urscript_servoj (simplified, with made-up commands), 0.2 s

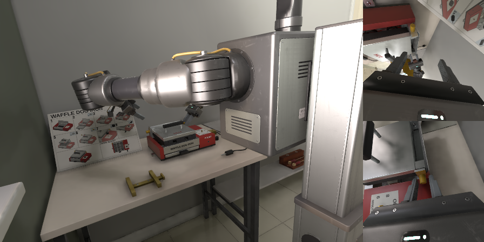R joints 83 3 -101 26 -50 46 41, 713 -31 100, 4 72 -70, 100 -5 0, 28. L joints 86 39 -78 62 -56 27 15, 716 236 225, 31 -72 -62, 87 -6 50, 80. Torso joints 725. Base. Camera -311 540 452, 85 -45 -27, -49 -87 -9
right: servoj([1.4436, 0.0470, -1.7646, 0.4469, -0.8743, 0.8000, 0.7136])
right: rq_move(190)
left: servoj([1.4931, 0.6758, -1.3679, 1.0848, -0.9817, 0.4741, 0.2606])
left: rq_move(69)
set_torso([0.725])
set_base([0.000, 0.000, 0.0000])

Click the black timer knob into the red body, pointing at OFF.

right: servoj([1.4495, 0.0707, -1.7358, 0.4795, -0.8983, 0.7754, 0.7001])
left: servoj([1.4931, 0.6757, -1.3675, 1.0861, -0.9817, 0.4729, 0.2615])
set_base([0.000, 0.000, 0.0002])
